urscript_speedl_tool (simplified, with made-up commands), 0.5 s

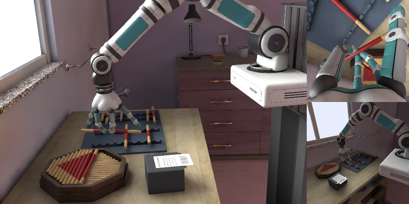R -181 494 1207, 4 100 3, -20 4 -98, 11, tips 0 -13 147, 101 -33 139, 8 11 146, -8 11 146, -96 -31 142. Base. Camera 588, -1 31 95, 100 4 0

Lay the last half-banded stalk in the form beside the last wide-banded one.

speedl(in_tool([0.004, 0.137, -0.004, 0.03, -0.28, -1.18]), a=5)
rq_move(255)
set_thumb([0.000, 0.000, 0.000])
set_index([0.000, 0.000, 0.000])
set_middle([0.000, 0.000, 0.000])
set_ring([-0.002, 0.000, 0.000])
set_little([0.000, 0.000, 0.000])
set_base([0.000, 0.000, 0.000])
